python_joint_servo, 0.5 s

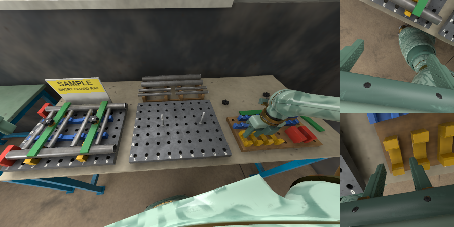R joints 68 99 -86 127 101 -80 65, 291 -444 61, 0 0 -100, -19 -98 0, 42. L joints 169 66 -141 123 -98 114 -172, 348 332 327, 0 -1 -100, 0 -100 1, 110. Torso joints 335. Base. Head -15 51. Camera 141 -20 524, 61 -16 -77, -26 -97 0
right.servo_j([1.189, 1.724, -1.501, 2.216, 1.763, -1.399, 1.127])
right.gripper.move(0.042)
left.servo_j([2.958, 1.155, -2.454, 2.140, -1.702, 1.997, -3.009])
left.gripper.move(0.110)
torso.move(0.335)
base.move(0.000, 0.000, 0.000)
head.move(-0.261, 0.883)

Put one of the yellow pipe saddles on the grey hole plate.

right.servo_j([1.162, 1.692, -1.530, 2.198, 1.690, -1.339, 1.137])
left.servo_j([2.957, 1.154, -2.453, 2.140, -1.701, 1.997, -3.009])
